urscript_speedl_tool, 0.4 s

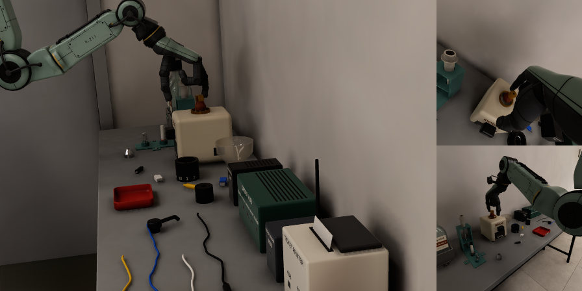R -109 341 1728, 1 100 0, 99 -1 15, 51, tips 20 10 148, 19 107 150, 8 52 90, -14 49 80. Camera 528, -2 27 96, 100 6 0

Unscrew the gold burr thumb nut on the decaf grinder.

speedl(in_tool([-0.005, -0.049, -0.001, 0.00, 0.00, 0.00]), a=5)
rq_move(151)
set_thumb([0.000, 0.000, 0.000])
set_index([0.001, -0.010, -0.001])
set_middle([0.000, 0.000, 0.000])
set_ring([0.000, 0.000, 0.000])
